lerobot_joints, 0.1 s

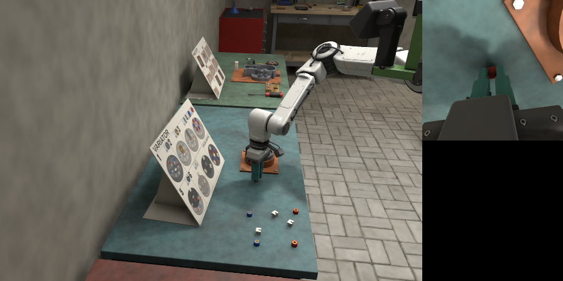R joints 33 86 -124 108 74 -59 86, 799 84 29, 0 0 -100, -9 -100 0, 13. Torso joints 539. Base. Camera 362 1235 799, 43 -78 -46, -87 -49 1
{"j1.pos": 32.9, "j2.pos": 85.8, "j3.pos": -124.4, "j4.pos": 107.9, "j5.pos": 73.6, "j6.pos": -58.9, "j7.pos": 85.8, "grip.pos": 14, "t1.pos": 539.2, "forward.pos": 0.0, "left.pos": 0.0, "turn_left.pos": 0.0}

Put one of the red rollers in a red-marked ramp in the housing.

{"j1.pos": 34.5, "j2.pos": 89.7, "j3.pos": -122.8, "j4.pos": 111.1, "j5.pos": 76.8, "j6.pos": -59.6, "j7.pos": 85.2, "grip.pos": 0, "t1.pos": 536.5, "forward.pos": 0.0, "left.pos": 0.0, "turn_left.pos": 0.0}
